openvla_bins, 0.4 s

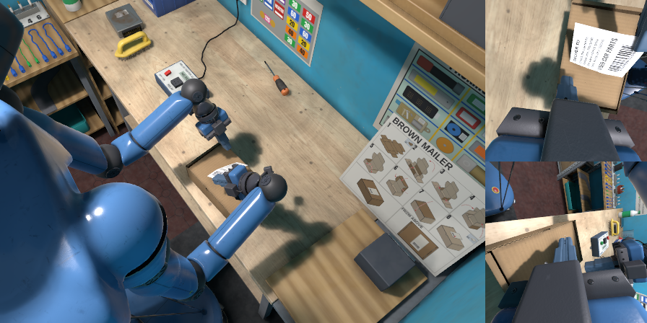R -73 54 1162, -68 -7 73, -38 -82 -43, 0. L -53 -53 1241, 38 66 65, -74 64 -21, 0. Base. Camera 1188, 0 -50 -87

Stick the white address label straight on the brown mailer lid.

136 153 154 131 117 126 0 155 162 121 128 127 127 1 128 128 128
